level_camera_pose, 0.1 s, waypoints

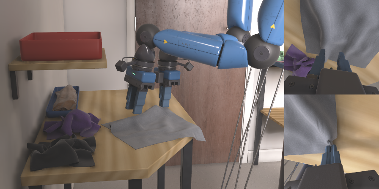R 77 365 1210, -7 100 -3, -56 -1 83, 2. L -26 332 1052, -20 98 -3, 56 9 -83, 31. Base. Camera 402, 0 27 96, 100 0 0
R519591552493600497444499583002 L493583513480598497556509417031 B500500500

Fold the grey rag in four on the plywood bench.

R522592557491599496442498582000 L492584519480598498556509417031
